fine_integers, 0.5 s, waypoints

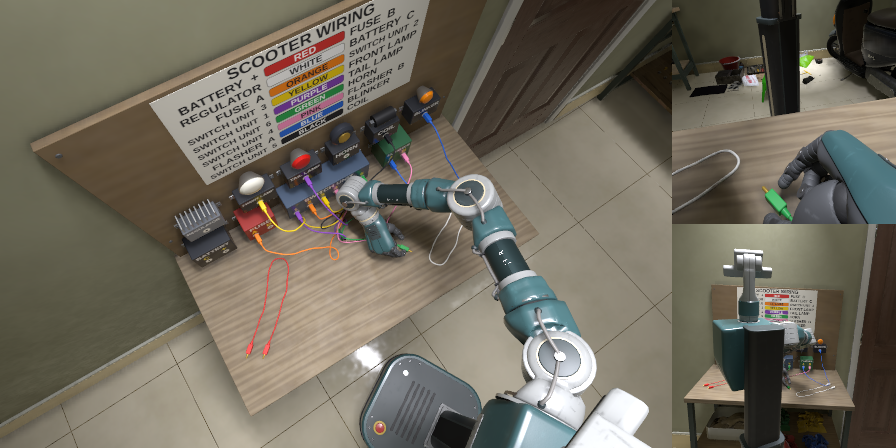R 370 -371 28, -53 -35 -77, -55 83 0, 15, tips 15 26 123, 15 68 125, 7 43 74, -10 40 65, -21 39 59. Base. Camera 364 9 1127, 17 -29 -94, -87 -49 0
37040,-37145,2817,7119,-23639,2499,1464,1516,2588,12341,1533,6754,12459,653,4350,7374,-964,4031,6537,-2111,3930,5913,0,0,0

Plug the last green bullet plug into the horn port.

36705,-36976,1200,7147,-23677,2526,1773,1449,2346,12409,1466,6947,12534,634,4344,7400,-981,4023,6569,-2127,3909,5950,10,-6,-1
